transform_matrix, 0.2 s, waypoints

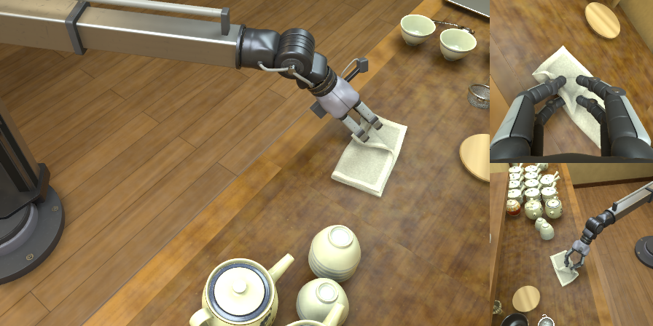R 369 1179 46, 13 67 -73, 92 19 35, 14, tips 18 -15 146, 18 15 147, -18 15 146, -18 -15 147. Camera 1017 854 791, -61 6 -79, 9 100 1
matrix: -0.372 0.919 0.135 0.369 0.719 0.193 0.668 1.179 0.588 0.345 -0.732 0.046; gripper: 0.014; thumb: 0.018 -0.015 0.146; index: 0.018 0.015 0.147; middle: -0.018 0.015 0.146; ring: -0.018 -0.015 0.147

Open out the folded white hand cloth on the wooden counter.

matrix: -0.371 0.919 0.134 0.368 0.724 0.196 0.662 1.180 0.582 0.343 -0.738 0.046; gripper: 0.005; thumb: 0.018 -0.010 0.146; index: 0.018 0.009 0.147; middle: -0.018 0.011 0.146; ring: -0.018 -0.010 0.147
